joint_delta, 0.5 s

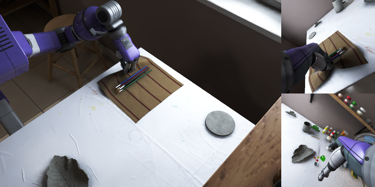R joints 162 16 -70 111 92 -109 94, 419 34 1026, 0 0 -100, 100 0 0, 96, tips 15 -12 123, 21 106 124, 4 106 125, -13 107 122. L joints 3 44 80 117 77 -99 -16, 278 543 781, -5 0 -100, -100 -8 5, 0, tips 16 -39 125, 27 -48 125, 9 -50 126, -10 -43 56. Torso joints 200. Base. Camera 874 122 1552, -48 39 -78, 63 77 0

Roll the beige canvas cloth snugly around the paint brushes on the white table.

R499500499501499501500500 L434642459434516473584500t502477491i494509496m496511494r500500500
